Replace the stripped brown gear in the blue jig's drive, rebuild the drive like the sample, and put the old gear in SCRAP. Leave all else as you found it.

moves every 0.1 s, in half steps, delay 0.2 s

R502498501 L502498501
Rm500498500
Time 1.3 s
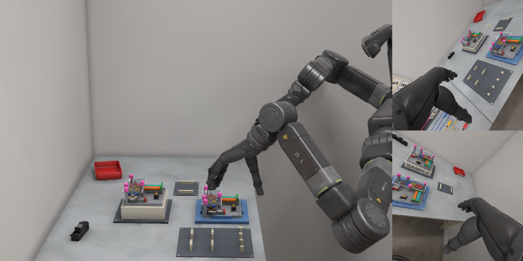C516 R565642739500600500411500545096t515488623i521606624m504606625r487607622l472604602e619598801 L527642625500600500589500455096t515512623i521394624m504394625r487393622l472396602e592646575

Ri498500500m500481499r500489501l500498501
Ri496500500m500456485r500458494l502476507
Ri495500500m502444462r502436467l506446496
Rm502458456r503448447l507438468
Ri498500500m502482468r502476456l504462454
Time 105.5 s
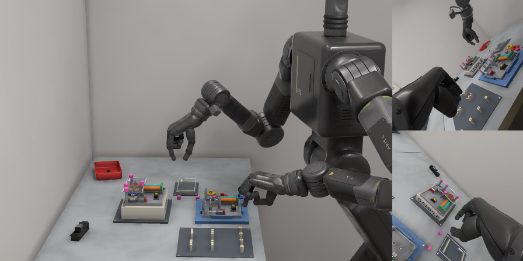C516 R489655728495600501401495485010t515529625i515563626m506544574r490540566l479539560e562648780 L536666655445582517570556456000t521456580i517452625m506456574r490460566l478461559e623627572

R455524560502506501500t500499501i500504501m500500501l500500501
R456532558r500500501
R457538556502504501500i499504501
R461546552501504498500
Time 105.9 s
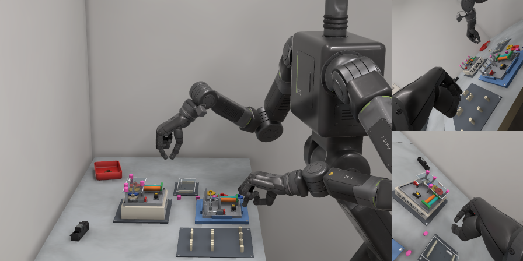C516 R480659740496600501401496488001t515534623i516557624m506544574r490541566l479540559e563645786 L536666655445582517570556456000t521456580i517452625m506456574r490460566l478461559e623627572

R465552545501506498500
R469560538
R475566530502504501500
R484562521502504501500
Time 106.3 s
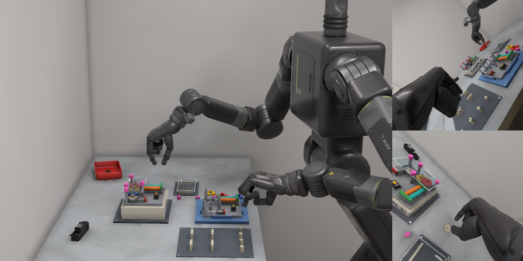C516 R472668751496600502401497491005t515532624i515561625m506544575r490541566l479539560e564643788 L536666655445582517570556456000t521456580i517452625m506456574r490460566l478461559e623627572

R490554511502506501500
R494540503
R497528501
R499514502500502500500
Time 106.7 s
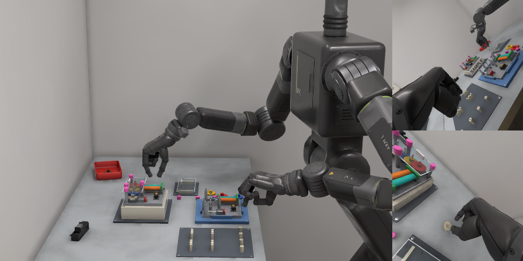C516 R468680756497600503400497494005t515532624i515561625m506544575r490541566l479539560e565645787 L536666655445582517570556456000t521456580i517452625m506456574r490460566l478461559e623627572

hold
R498500499
R498500499
hold
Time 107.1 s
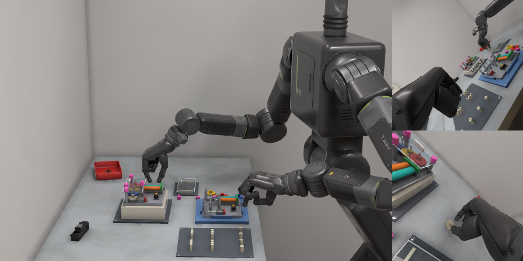C516 R468684756496600503400497495005t515532624i515561625m506544575r490541566l479539560e566646785 L536666655445582517570556456000t521456580i517452625m506456574r490460566l478461559e623627572

hold
R499510497
R499518497
R499522497
R497514496t500504500i500498500
R499508497t500506500i501496500
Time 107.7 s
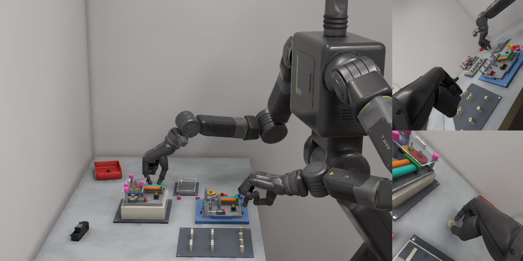C516 R468687756496600503400497495005t515532624i515561625m506544575r490541566l479539560e567646785 L536666655445582517570556456000t521456580i517452625m506456574r490460566l478461559e623627572

R498504499
Rt500505500i500498500
Rt500502500i500499500
Rt500505498i500495498m500500499r500500499l500500499
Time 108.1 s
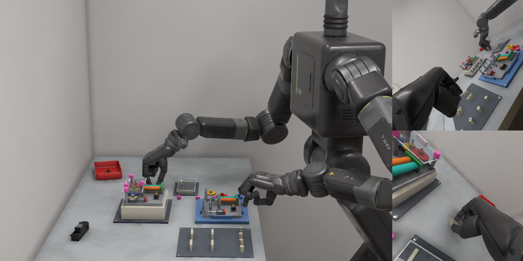C516 R468688755496600503400496495000t515536625i516559626m506544575r490541566l479539560e567647784 L536666655445582517570556456000t521456580i517452625m506456574r490460566l478461559e623627572

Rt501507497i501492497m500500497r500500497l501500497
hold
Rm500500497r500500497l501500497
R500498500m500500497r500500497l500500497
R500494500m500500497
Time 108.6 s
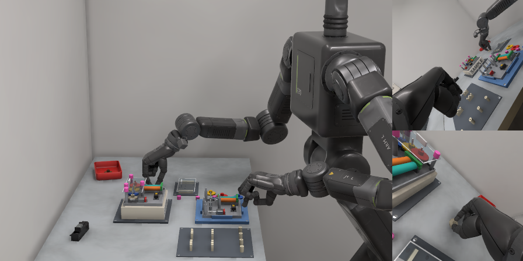C516 R468688755496600503400496495000t515537624i516560625m506544572r490540563l479539557e567647784 L536666655445582517570556456000t521456580i517452625m506456574r490460566l478461559e623627572

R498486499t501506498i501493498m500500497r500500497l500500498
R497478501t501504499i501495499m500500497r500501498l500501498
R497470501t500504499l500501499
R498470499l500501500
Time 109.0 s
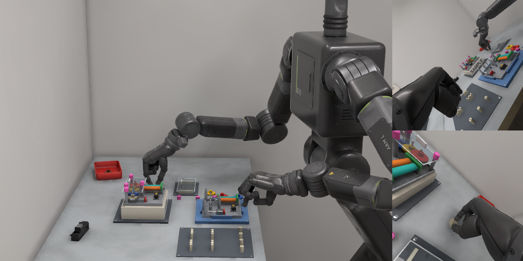C516 R468686755496600503400497495000t515537624i516559625m506544569r490540560l479539554e567647784 L536666655445582517570556456000t521456580i517452625m506456574r490460566l478461559e623627572

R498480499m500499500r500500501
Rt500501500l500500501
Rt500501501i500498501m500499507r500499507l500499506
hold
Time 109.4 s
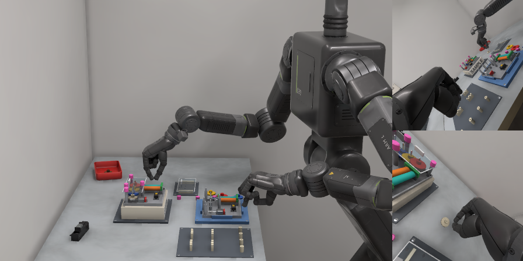C516 R468682755496600503400496495000t515540623i517555625m506544567r490541560l479540554e566646785 L536666655445582517570556456000t521456580i517452625m506456574r490460566l478461559e623627572

Rt500502501i500497501
R497500496t500494500i499505500
R497500485t500491500i499508500
R494504477i499508499
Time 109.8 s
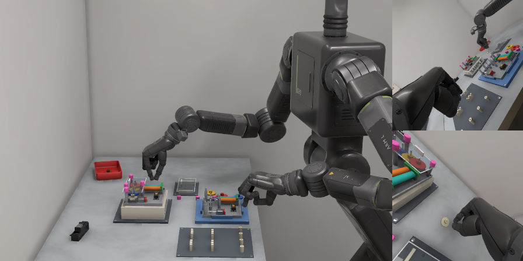C516 R468682755496600503400496495000t515541625i516554626m506543574r490540566l478539560e566646785 L536666655445582517570556456000t521456580i517452625m506456574r490460566l478461559e623627572

R494512477
R495518484
R497512492
hold
